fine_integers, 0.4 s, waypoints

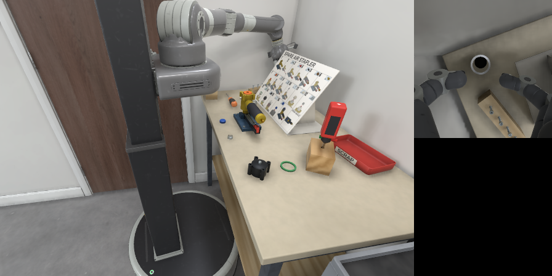R 742 417 931, 29 -17 -94, -50 -87 0, 46, tips 0 -35 158, 30 123 159, 0 34 160, -30 123 159. Base. Camera -55 -681 1295, 22 81 -54, 96 -27 -1
74191,41726,93082,29082,-7706,5052,4571,0,-3531,15784,3034,12281,15874,0,3370,15993,-3034,12277,15878,0,0,0

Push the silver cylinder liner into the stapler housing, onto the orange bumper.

75221,41462,87794,29096,-7697,5055,4580,0,-3530,15789,3034,12532,15630,0,3378,15984,-3034,12527,15635,-16,0,-3
